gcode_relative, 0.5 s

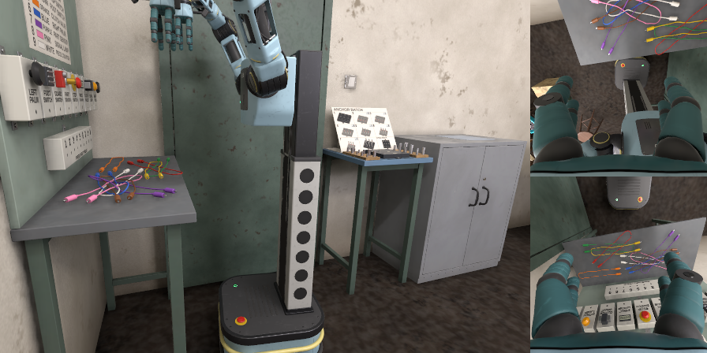R 331 -109 1311, 0 0 -100, 0 100 0, 112, tips 19 -66 131, 19 66 131, -19 66 131, -19 -66 131. L 371 171 1266, 0 0 -100, 0 -100 0, 112, tips 19 66 131, 19 -66 131, -19 -66 131, -19 66 131. Base. Camera 253 1160 1101, -18 -95 -24, -98 18 2

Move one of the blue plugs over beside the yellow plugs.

T1 G91 G1 X1.5 Y6.0 Z0.2 A-0.2 B0.1 C0.0 S111.7
T2 G91 G1 X1.4 Y5.7 Z-1.2 A-0.2 B0.1 C0.0 S111.7
M100 (base) 15.1 35.4 9.5
